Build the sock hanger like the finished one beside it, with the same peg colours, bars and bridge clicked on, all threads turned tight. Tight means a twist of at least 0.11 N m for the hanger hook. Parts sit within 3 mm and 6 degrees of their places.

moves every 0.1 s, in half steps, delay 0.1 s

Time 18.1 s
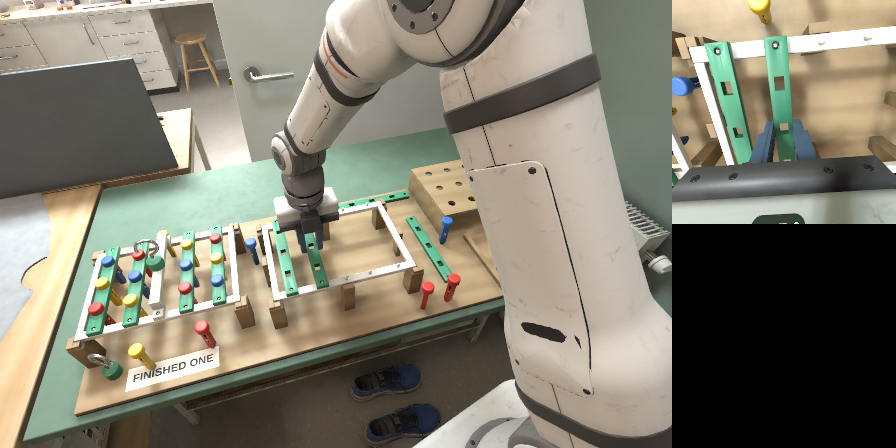C545 R482635369500600501597500526022e520511315

R500502500
R500498500
R500498500498500500510
hold
R500500500500500500500
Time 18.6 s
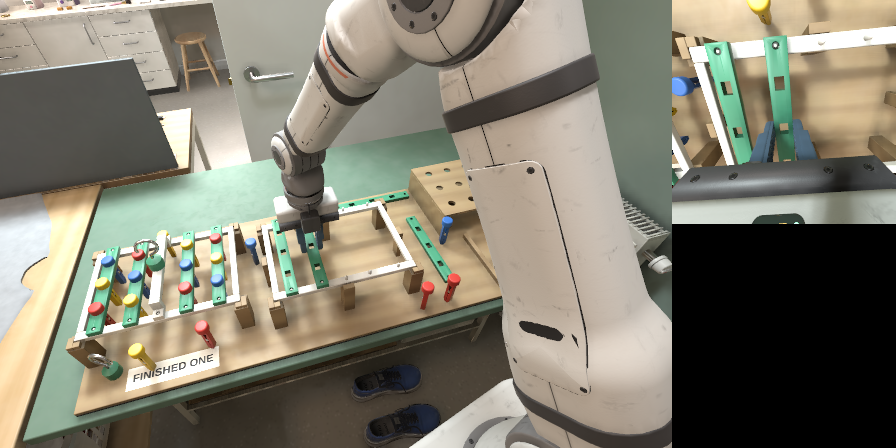C545 R482634369500600500597500526024e520511315

hold
R500498500
R502486500500498500500
R504474506500496500506
R514468521500482500500
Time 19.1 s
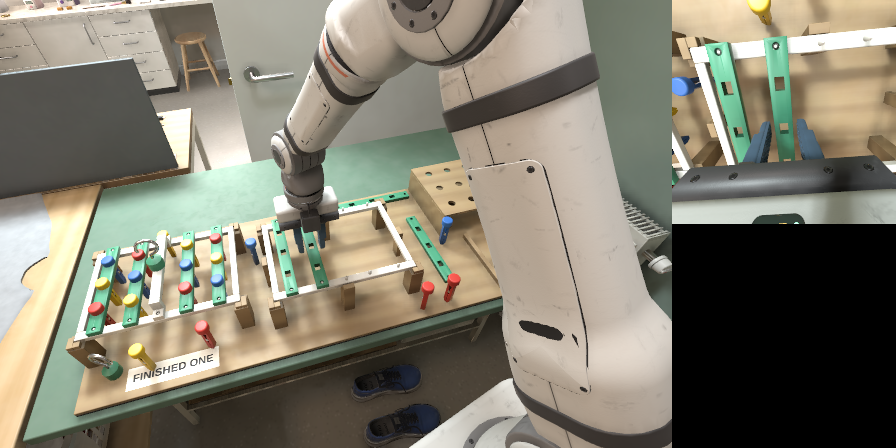C545 R482633369500600500596500527037e521510314

R528468544500464500500
R548480578500438500500
R569492609500416500500
R580502628500400500500
R585504636500394500500
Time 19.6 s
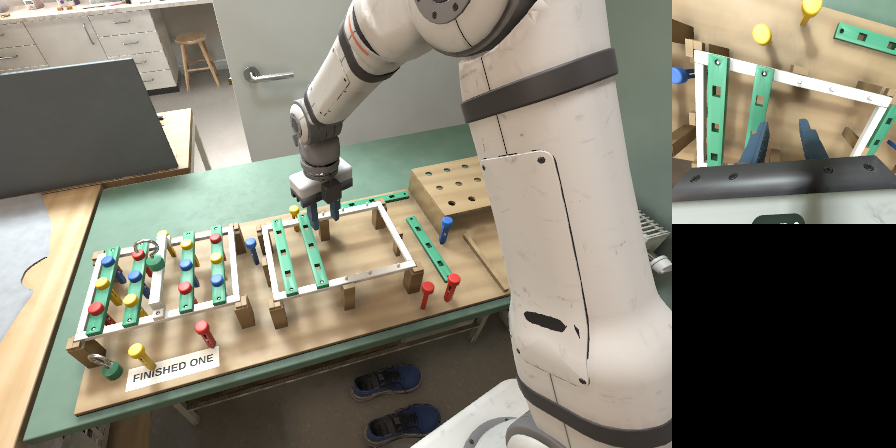C545 R493628387500600500573500568038e527513323

R587506635500392500500
R585510634500392500500
R576516618502404500500
R562518597502420500500
R541514563502448500500
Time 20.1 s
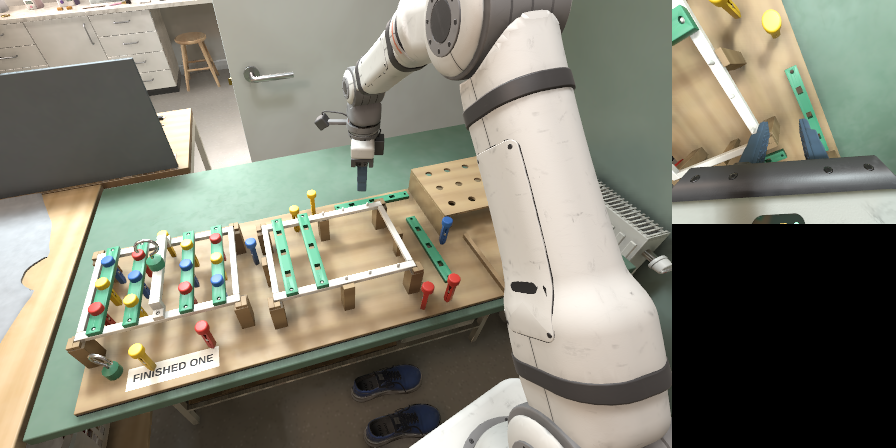C545 R514630419500600500494500600038e535527342

R521510534502472500500
R505504514502488500500
hold
hold
hold
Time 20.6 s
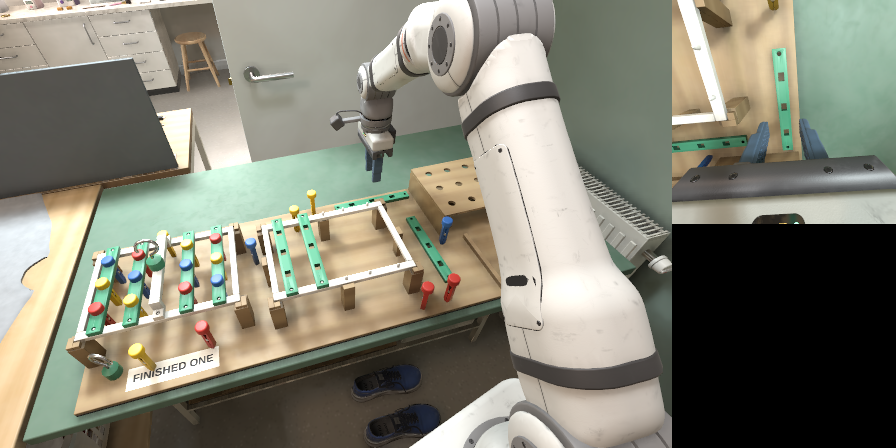C545 R518632426500600500474500597038e536531345

hold
R500508500
R502522500
R502550500
R502574500
R502590498
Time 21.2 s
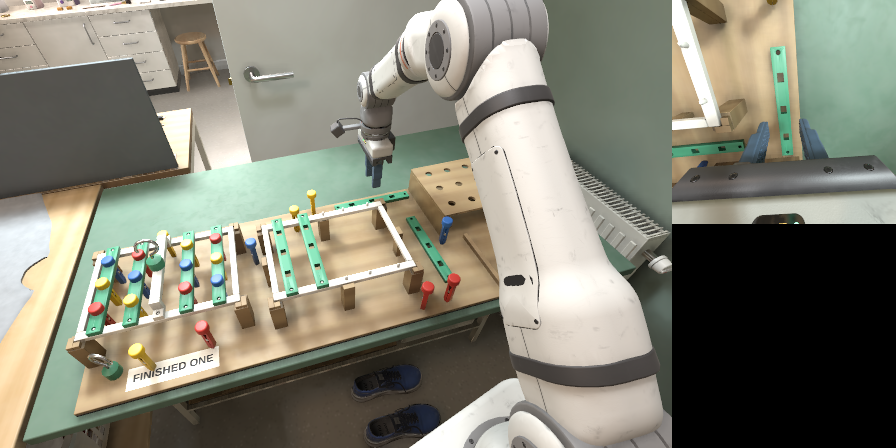C545 R518641426500600501474499597038e536535347

R502586500
R502562498
R500536500500502500474
R500514500
R500504500500500500500
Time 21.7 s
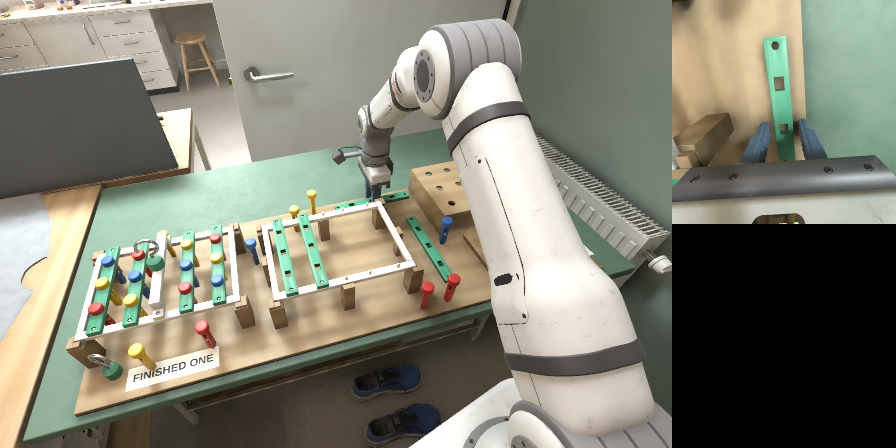C545 R518655426500600500475500597028e535542352

hold
hold
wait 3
R500486498
R500466496500504500500
R501428482500518500500
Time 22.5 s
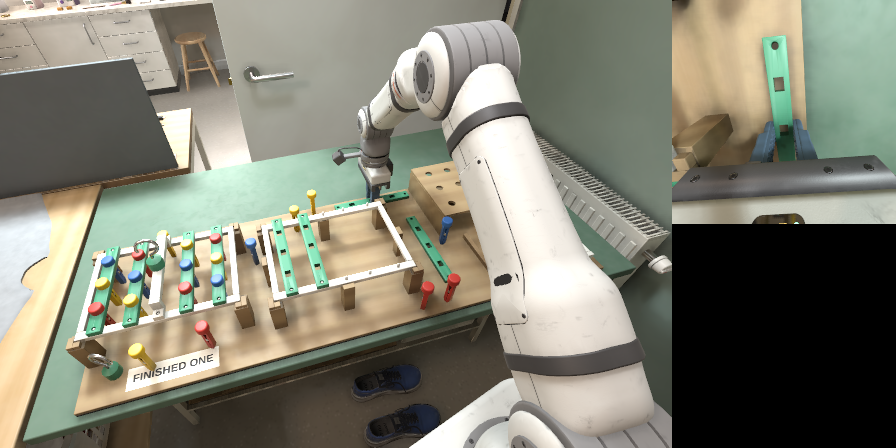C545 R518653426500600500475500597022e535540351

R501400462500536500500
R501390434500562500500
R501404410500584500500
R500440396498600500500
R501472388498606500500
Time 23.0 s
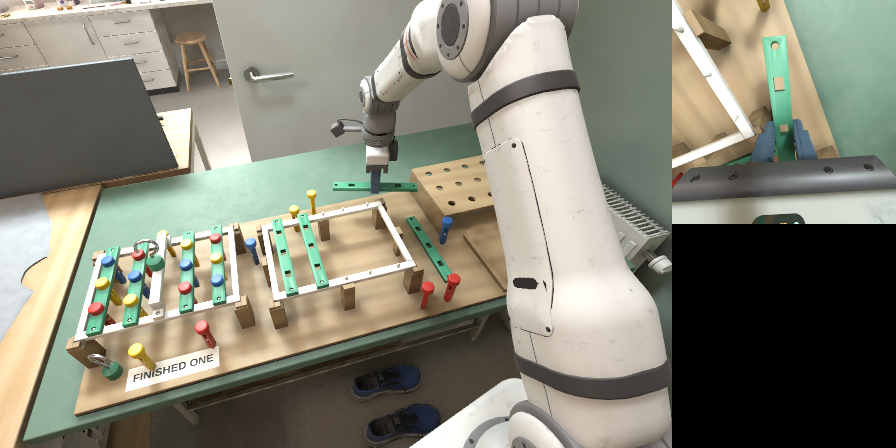C545 R519630411500600501523499597022e537518333

R503494385498608500500
R501500388498606500500
R500502402498596500500
R502506420498580500500
R502510448498552500500
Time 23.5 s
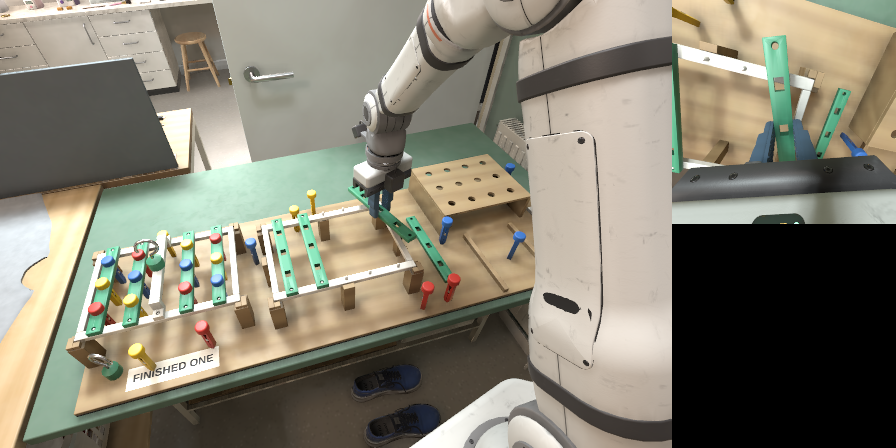C545 R519629385500600501590500544022e538507318

R500510472498528500500
R499508490500510500500
hold
hold
R500498502500500500500
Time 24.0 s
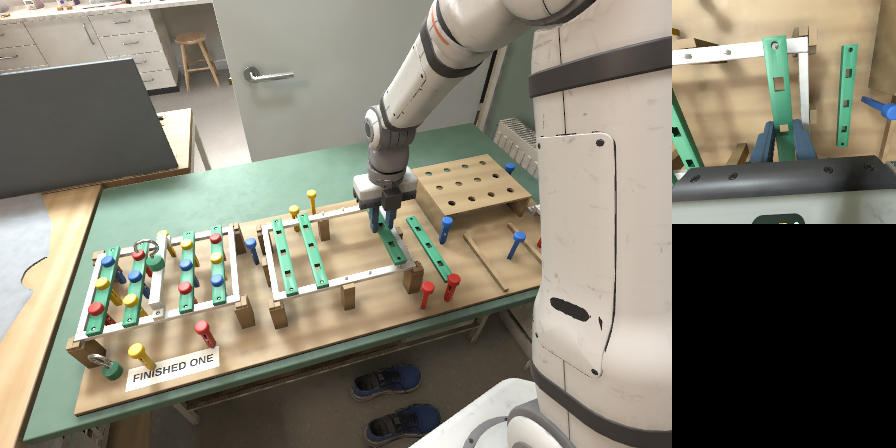C545 R519631379499600500596500526022e538506316

hold
hold
R502504500
R502508500500502500500
R502512502
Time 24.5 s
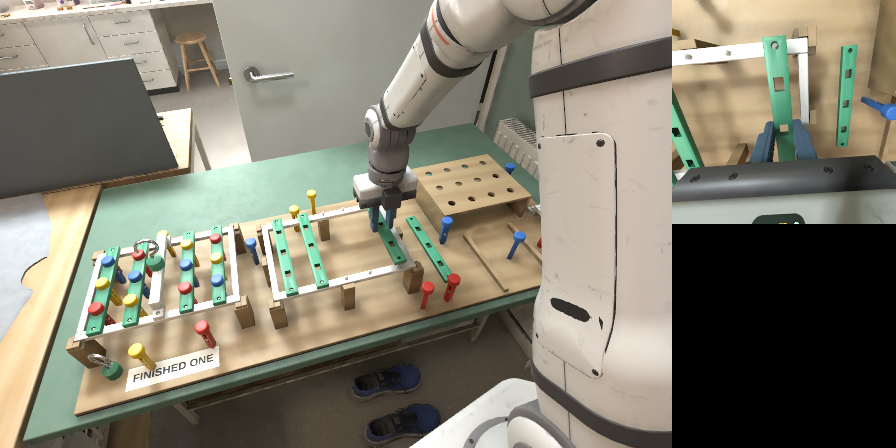C545 R519632379499600500597500526022e538507317

R500512500
R500512500
R500512498
R500512500
R500512500
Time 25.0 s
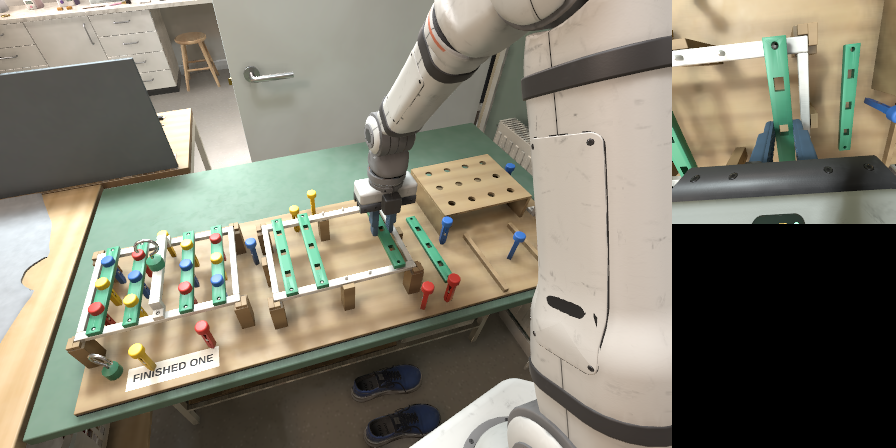C545 R519635379500600500597500525022e538508319

R500512500
R500516500
R500522500
R500522500
hold
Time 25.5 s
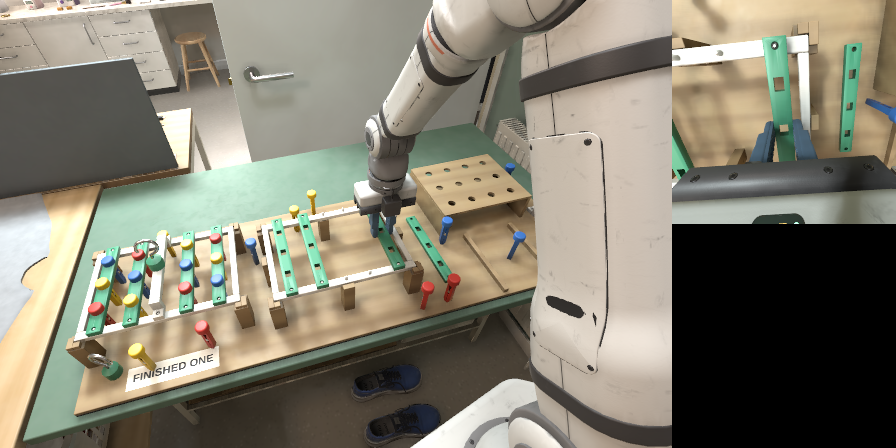C545 R519635379500600501597500525022e537508320

hold
R500510500
R500500500
R500498500
R500498500498500500510
